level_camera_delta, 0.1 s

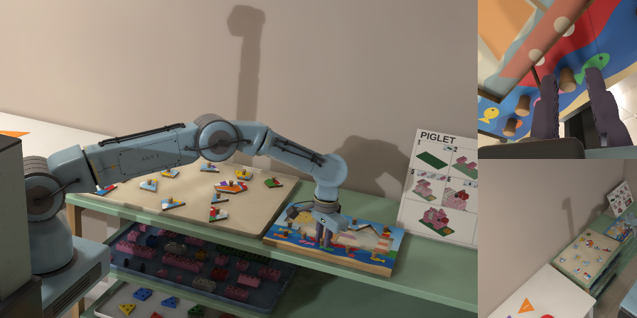R 270 821 1433, -1 100 1, 52 1 -86, 23. Base. Camera 859, 3 39 92, 100 -7 0

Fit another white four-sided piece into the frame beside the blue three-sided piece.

R499490501 B500500500
